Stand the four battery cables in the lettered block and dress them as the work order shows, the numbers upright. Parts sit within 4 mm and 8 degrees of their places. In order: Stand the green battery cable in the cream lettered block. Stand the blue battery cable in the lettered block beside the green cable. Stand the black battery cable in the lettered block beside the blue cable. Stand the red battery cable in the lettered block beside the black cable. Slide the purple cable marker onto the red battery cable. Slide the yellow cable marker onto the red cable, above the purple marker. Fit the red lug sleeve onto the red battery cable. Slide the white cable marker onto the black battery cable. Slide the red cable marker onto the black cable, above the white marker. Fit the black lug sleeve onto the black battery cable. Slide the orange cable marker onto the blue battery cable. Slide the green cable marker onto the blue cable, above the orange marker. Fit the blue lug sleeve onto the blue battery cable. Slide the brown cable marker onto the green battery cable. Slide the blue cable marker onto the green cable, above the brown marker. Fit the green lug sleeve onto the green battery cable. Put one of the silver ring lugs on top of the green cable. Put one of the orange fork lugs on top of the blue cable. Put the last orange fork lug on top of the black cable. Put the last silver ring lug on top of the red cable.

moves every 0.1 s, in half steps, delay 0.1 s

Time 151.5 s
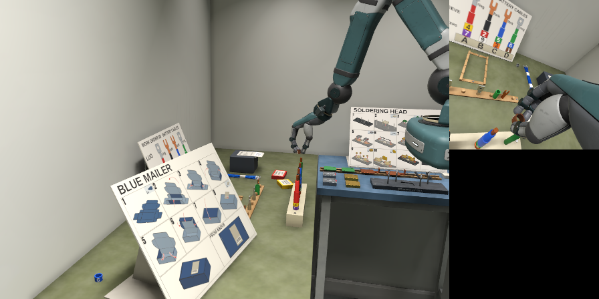C514 R569578579491599493436500577010t515535624i524560625m506560624e619444541

R517526542500510498500
R508520521
hold
hold
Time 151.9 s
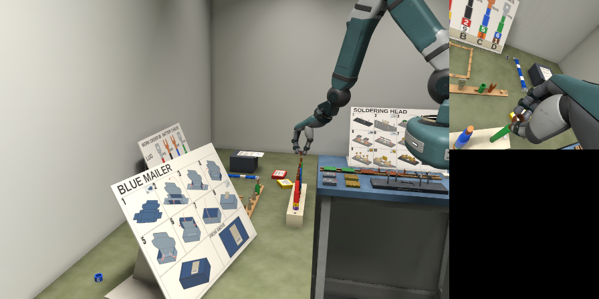C514 R571581584492599493440501580010t515535624i524560625m506560624e617447545

R502500500
R502502500
R502508500
R502514500
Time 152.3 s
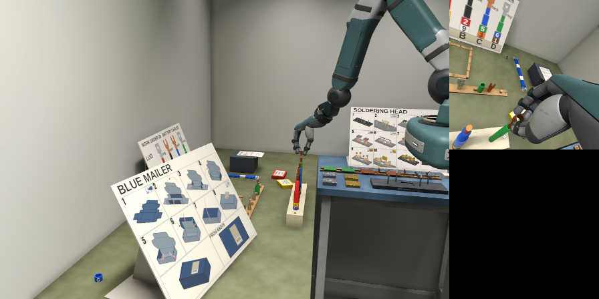C514 R571582584492599493440500580010t515535624i524560625m506560624e617447546

R502520500502500502500
R500522500
R500526498
R500530500
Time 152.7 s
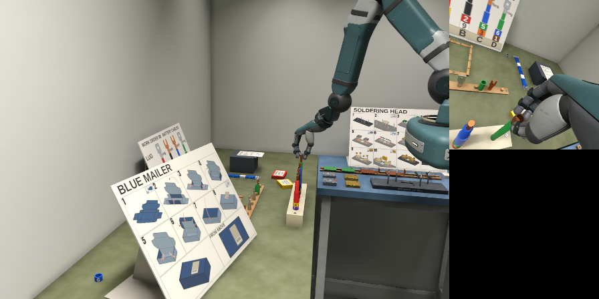C514 R571588584491599494440499580010t515535624i524560625m506560624e614451549

R500544500502498500500
R500556500
R500568500502498500500
R500572500t502507498i499495498m500497499
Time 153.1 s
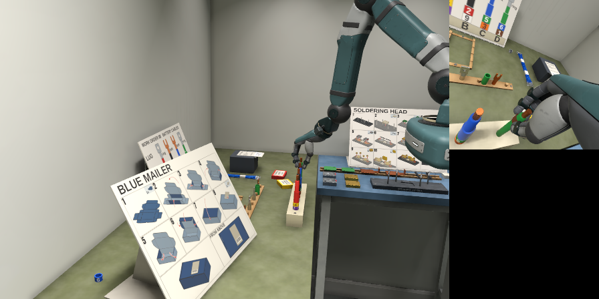C514 R571600584491599495439498579010t515535624i524560625m506560624e607460556

R502562498502498500500t501502500i500498500m500499500
R500546500t500499500i500501500m500501500
R500524500502500502500t499497500i500503500m500503500
R500508500t499495500i500505500m500505500
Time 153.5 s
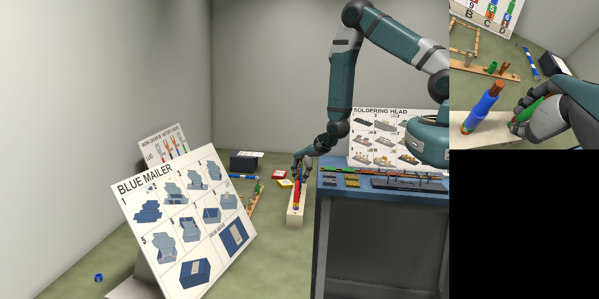C514 R571608584491599496438497579014t516533625i524561625m506562625e602469560

Rt500492500i500508500m500508500
Ri500506500m500505501
Rt500496500i499503500
hold
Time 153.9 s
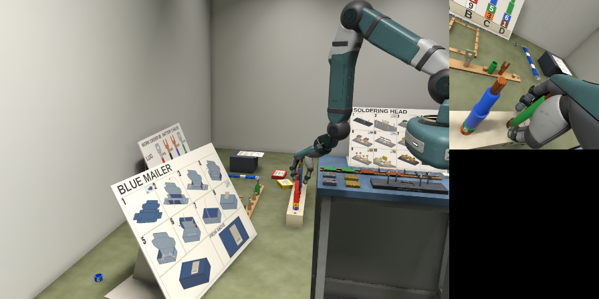C514 R571608584490599497438497579028t515525625i524569625m506568626e602469561

R502498500
R500480500
R500458500
R500428500
R502406498
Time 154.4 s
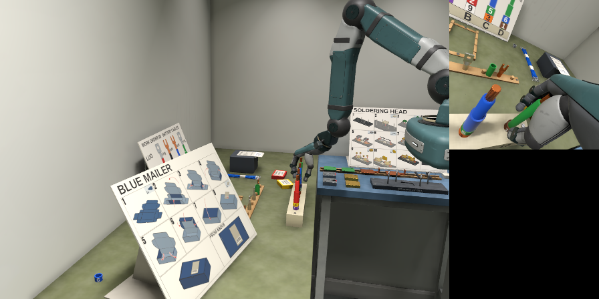C514 R571600584490599497438497579028t515525625i524568626m506568626e606461557

R500394500
R498392498498500498500
R493394491497496496500
R484398478495492493500
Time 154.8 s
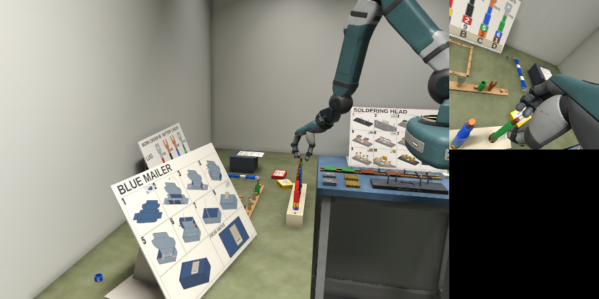C514 R571577584491600496438498578028t515525625i524568626m506568626e620444543

R470408460493488493500
R456422444493484493500
R446438431493478493500
R439450422493474491500
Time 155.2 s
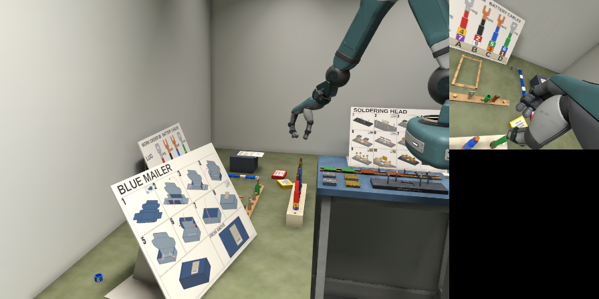C514 R565562575496600491431504572028t515525625i524568626m506568626e629436529

R436462416493474491500
R432472411493474491500t500506500i500495500m500494500
R430478409493472489500
R431480407493472489500t500506500i500494500m500494500
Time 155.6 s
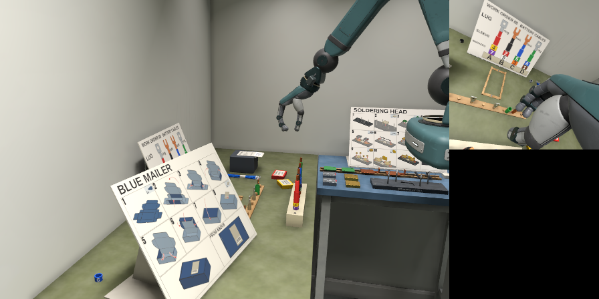C514 R551554556507599486417513555021t515529625i524565626m506564626e628435523

R431480407495474489500t500502499i500498499m500498499
R431480407495476491500t500506498i500497499m500497498
R431482405495476489500t500502499m500498499
R433482405495476489500t500505499i500497500m500497499
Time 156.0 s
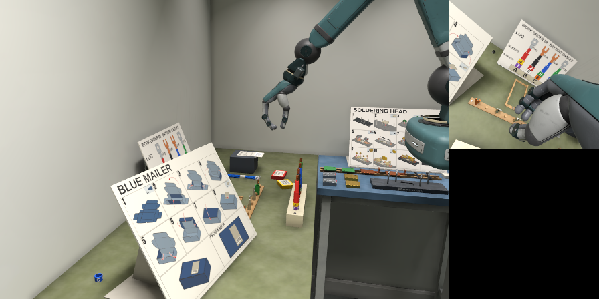C514 R537549538517597485410522538012t515534623i524561625m506560624e622437519

R433482405497476490500t501507498i499496499m500496499
R433480405497478492500t501508498m500496499
R432480407497480492500i500497499
R434480408499480492500t499494502i501503501m500503501
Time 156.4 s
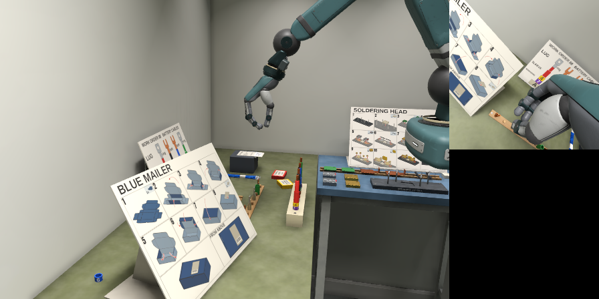C514 R526545521526596487407528525002t516540622i523558624m506557623e613441515

R438482410499482492500t499492503m500505502
R443486417499484492500m500504502
R459502439499488494500i500501501
R474516463500494498500
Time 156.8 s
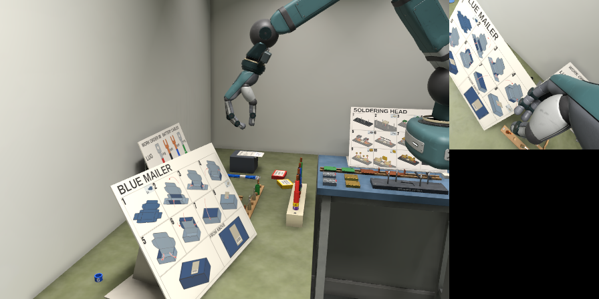C514 R513542503534594491407535512012t515534624i524561625m506561625e603447510

R490516483500498500500t500499500
hold
R500500498
hold
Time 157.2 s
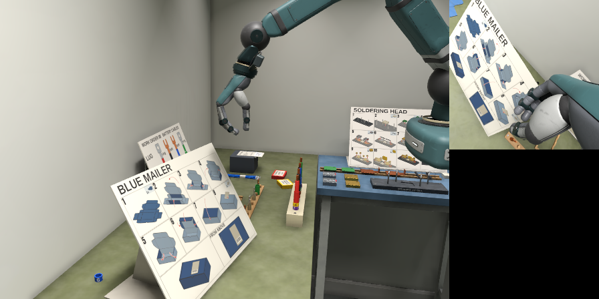C514 R511544501534593491407535511013t515533624i524561626m506561625e601448509

B501500500
B506500502
B516500506
B528500512
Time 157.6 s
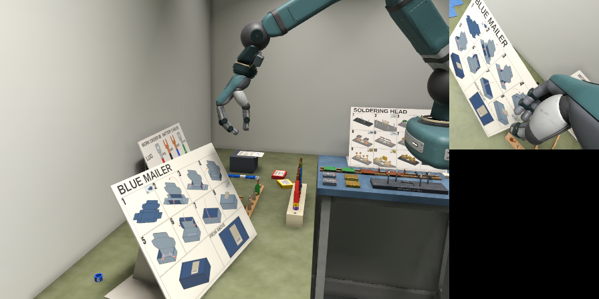C514 R509544501534594491407535510013t515533624i524561626m506561625e598448509

B539501516
B549501520
B556501522
B563501524
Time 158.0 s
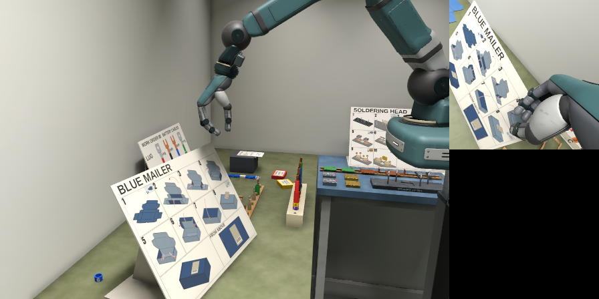C514 R491544496535594493406535505013t515533624i524561626m506561625e580448510

R498502500 B567502527
B568502528
B567502526
B565501524
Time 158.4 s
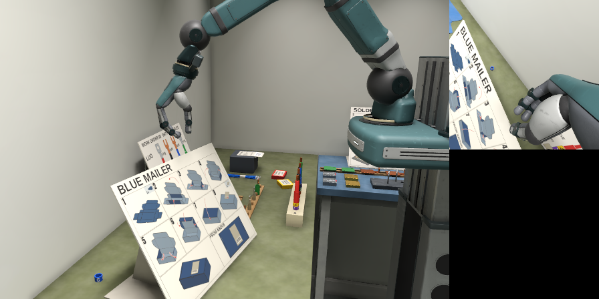C514 R467544489535593495406535498013t515533624i524561626m506561625e552448508

B560501523
B553501521
B545501518
B535501514
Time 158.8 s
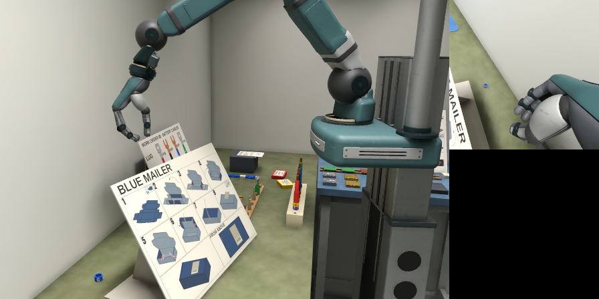C514 R443544480536593498407535492013t515533624i524561626m506561625e530448506

B523500509
B511500504
hold
hold
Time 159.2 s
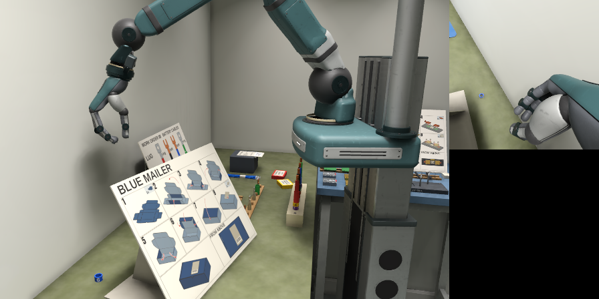C514 R437544478536593499407535490013t515533624i524561626m506561625e523448505

hold
hold
hold
hold
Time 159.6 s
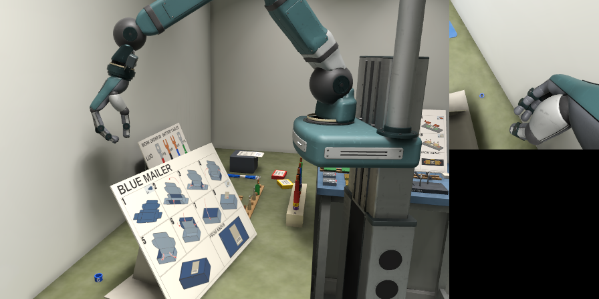C514 R438544478535594499407535490013t515533624i524561626m506561625e524448505

R493514487500498500500t500502500i500497500m500497500
R483530474500496500500t500505500i500495500m500495500
R476552463500494498500
R473566458500494498500t500504499i500498499m500498499
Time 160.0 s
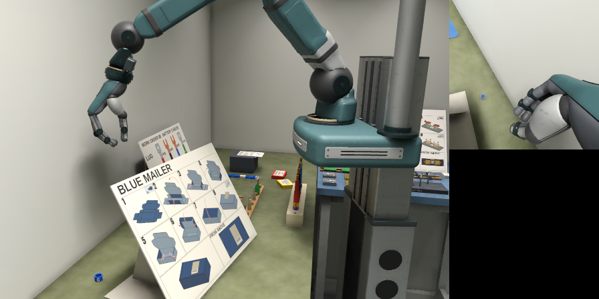C514 R435550473536593500407536488006t515536624i524557626m506557626e519452502

R474578461500494496500t500502500i500499500m500499500
R478580465500496496500t500503499i500498499m500498499
R481584470500496496500t500506498i499496499m500496499
R483584472500496498500t500500501i500499500m501500500
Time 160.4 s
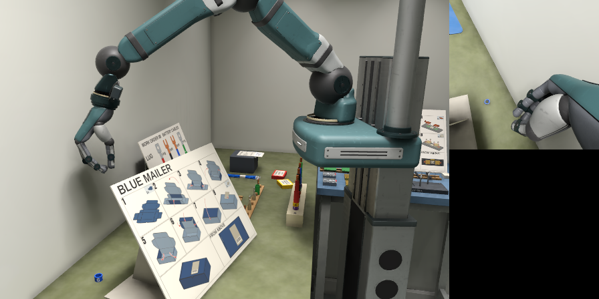C514 R430567466539592502409539485000t515540623i523554625m506554625e509465497

R487586472500496498500t500498501i500501501m500501501
R491586475500496496500m500502501
R495586477500496496500
R496586479500496498500
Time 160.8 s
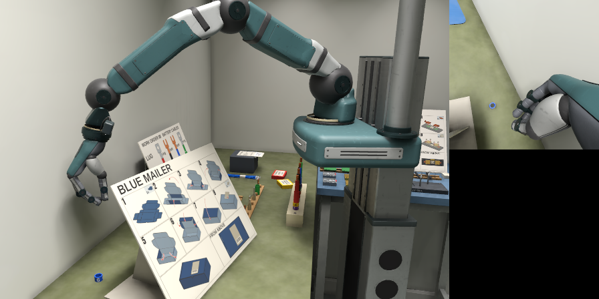C514 R428583461541591504411541483002t515538624i524555626m506555625e502478492

R496588479
R496588481500498502500
R494586481497496506500
R492582483497496510500
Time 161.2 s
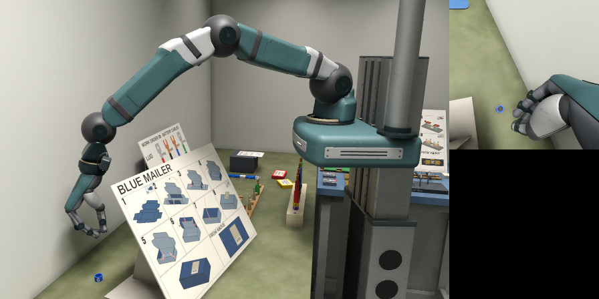C514 R427601457542591505411542481002t515538624i524555626m506555625e497492489

R491566487497498510500
R493548491497498510500
R495524493
hold
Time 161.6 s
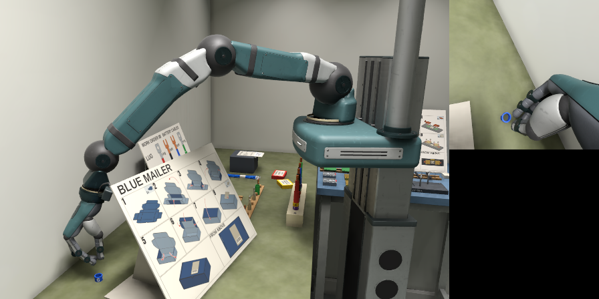C514 R425614454536593504409536478002t515538624i524555626m506555625e496499487

R500500500
hold
R500500500
R498508496
R497516492
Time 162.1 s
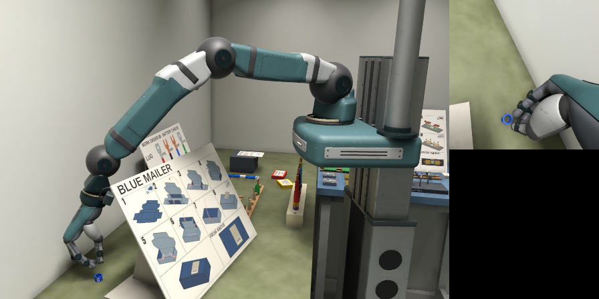C514 R425614454535594504409535478002t515538624i524555626m506555625e496500487

R497522490
R497524490500498500500
R499524494
R498522496
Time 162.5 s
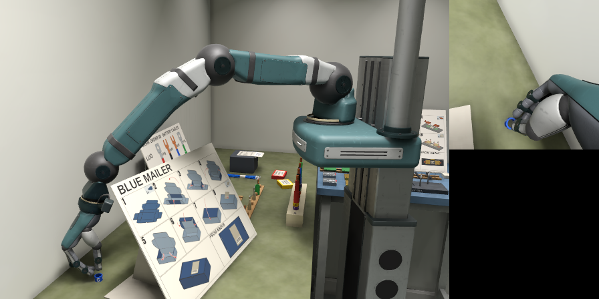C514 R425620452536593504409535477002t515538624i524555626m506555625e495506486

hold
R502506500
hold
hold
R502502500t500501500
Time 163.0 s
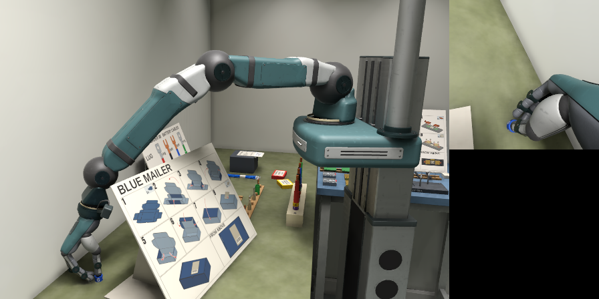C514 R424621451535593504409535477003t515538624i524555626m506555625e495507486

R502500502
R503500512500502502500
R505500527500502504500
R508500537500504504500
R507500543500506504500
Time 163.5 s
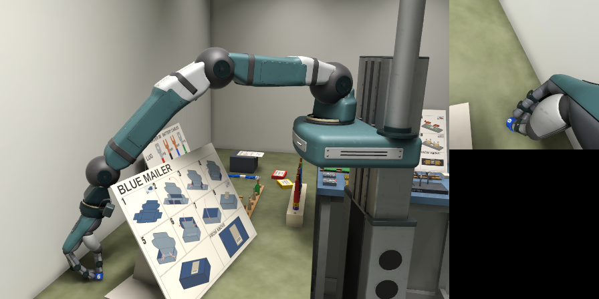C514 R425621456534594503408534478002t515538625i524555626m506555625e495503488

R506498547499506506500
R508498549499506506500
R508498549500506504500
R508498547500506504500
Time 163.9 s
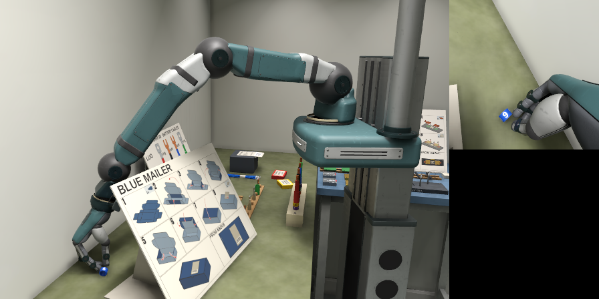C514 R427621466530595501406530482002t515538625i524555626m506555625e494497492

R508500547499506506500
R506500549499506506500
R508500549500506504500
R508498549500506504500
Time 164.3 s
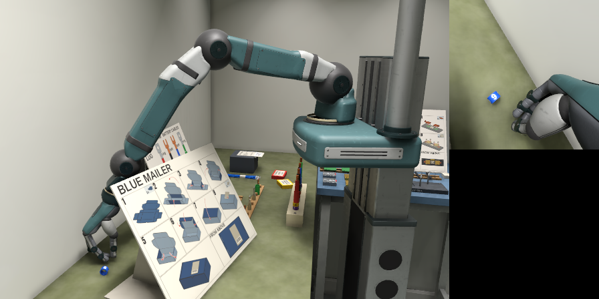C514 R428621475527596499404526486002t515538625i524555626m506555625e494493497

R508498547500506504500
R508500547500508504500
R506500547499508506500
R506498549499508506500
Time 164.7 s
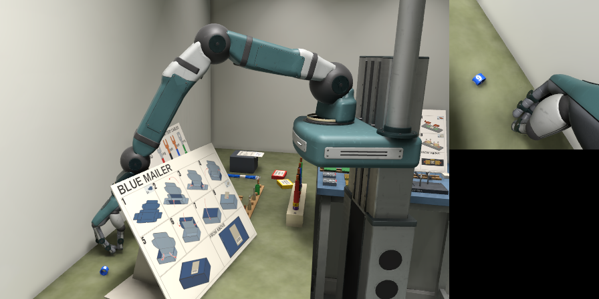C514 R430620484524597497403523491002t515538625i524555626m506555625e494490502

R508498549499506506500
R508500549500508504500
R506500547500508504500
R507500545500506504500
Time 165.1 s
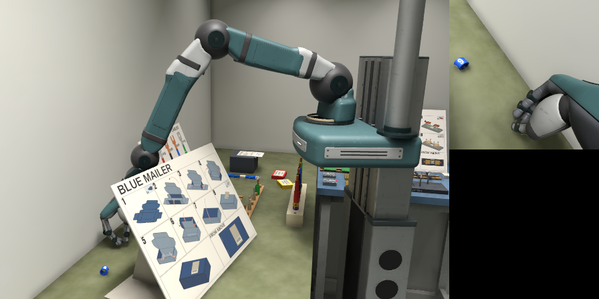C514 R431620494520598496402519496002t515538625i524555626m506555625e494488508

R506500535500506504500
R505500527500504504500
R502500516
R501498506
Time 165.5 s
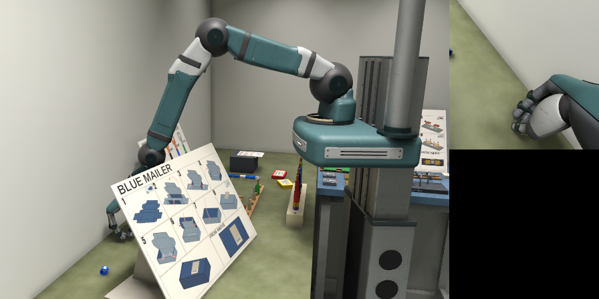C514 R432620500516599495401516500002t515538625i524555626m506555625e494487511

R502486502
R502474500502498502500t500495500i500505500m500505500
R506470501503492506500t500487500i500513500m500513500
R512472499507486511500
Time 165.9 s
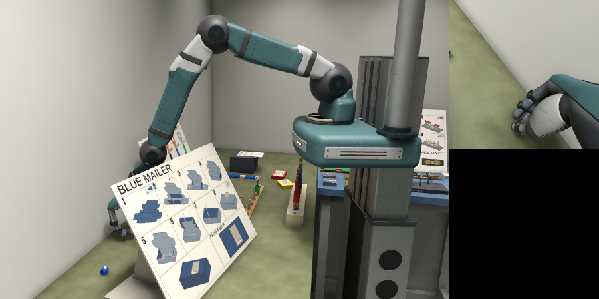C514 R433616501514599497401514497011t515534625i524560626m506560625e495483511

R512476497507486511500
R512482497505490507500
hold
hold
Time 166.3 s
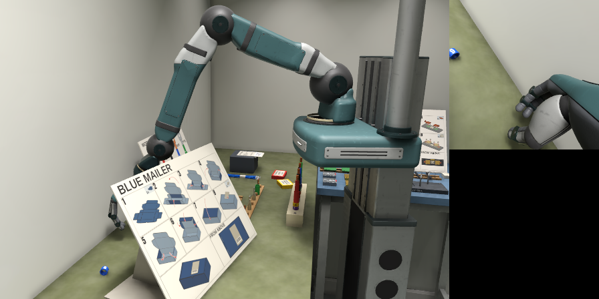C514 R435612501509600501401509491028t515526624i524568626m506568625e497479511

R500498500500500500500
R500498500
hold
hold
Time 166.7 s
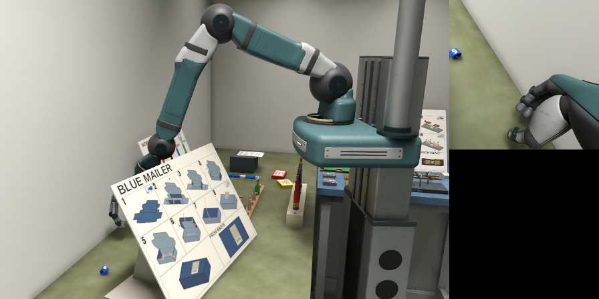C514 R435612501509600501401509490028t515525625i524568626m506568625e497478511

R496500483498500498500
R494500465497500496500
R491502444493502493500
R488502432491506491500
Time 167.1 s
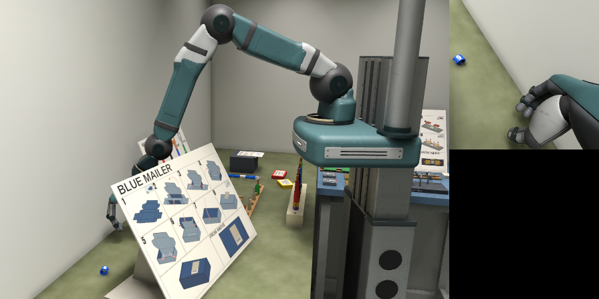C514 R434612494512599498401512491028t515525625i524568626m506568625e497480507

R487502424489508489500
R487500422490510487500
R485500420490510487500
R485502420491510487500
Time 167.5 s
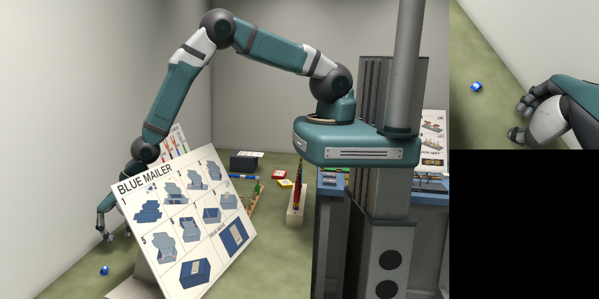C514 R431612478520597490402520496028t515525625i524568626m506568625e497483500

R487502422493510487500
R489500426493510487500
R491500441495506491500
R493500457
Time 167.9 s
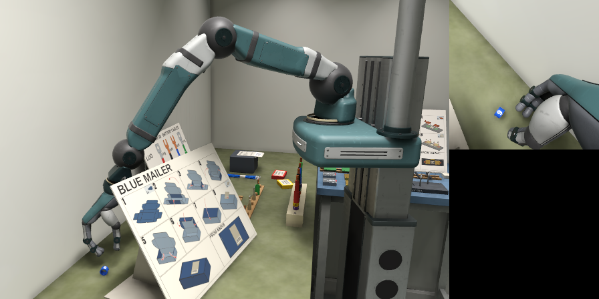C514 R429613462529595484404529501028t515525625i524568626m506568625e497489493

R497500477498500498500
hold
R500500500
hold
hold
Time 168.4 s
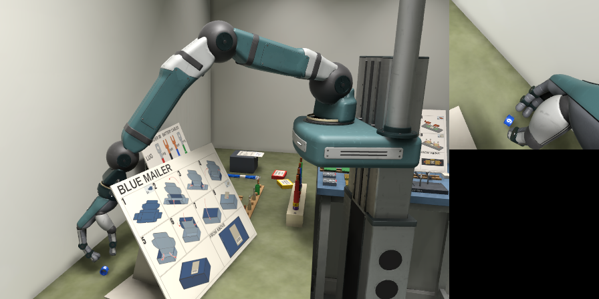C514 R428613460529594484405530501028t515525625i524568626m506568625e497490491

Rt500496501i500506501m500496498
Rt500485502i498518502m499483486
Rt500472501i495528501m499476468
Rt500469498i495528498m499481458
Rt500476496i494520495m501492465
